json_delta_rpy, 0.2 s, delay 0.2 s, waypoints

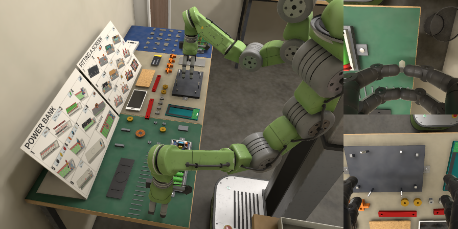R 447 -334 138, 0 0 -100, 0 100 0, 126, tips 18 -74 147, 18 74 147, -18 74 147, -18 -74 147. L 459 363 60, 7 0 -100, 2 100 1, 4, tips 19 11 131, 18 -9 131, -18 -6 129, -18 6 129. Base. Camera 359 792 899, 11 -71 -69, -99 -16 1

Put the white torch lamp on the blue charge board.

{"right": {"position": {"x": -0.4, "y": -1.0, "z": -0.2}, "rotation": {"roll": 0.0, "pitch": -0.1, "yaw": 0.0}}, "left": {"position": {"x": 2.4, "y": -47.2, "z": 10.4}, "rotation": {"roll": -0.4, "pitch": 0.5, "yaw": -0.3}, "grip": 0.01, "thumb": {"thumb_x": -0.1, "thumb_y": -7.0, "thumb_z": -4.2}, "index": {"index_x": 0.0, "index_y": 10.9, "index_z": -7.1}, "middle": {"middle_x": 0.0, "middle_y": 8.0, "middle_z": -4.9}, "ring": {"ring_x": 0.0, "ring_y": -8.0, "ring_z": -4.9}}, "base": {"forward": -0.1, "left": 0.2, "turn_left": 0.0}}
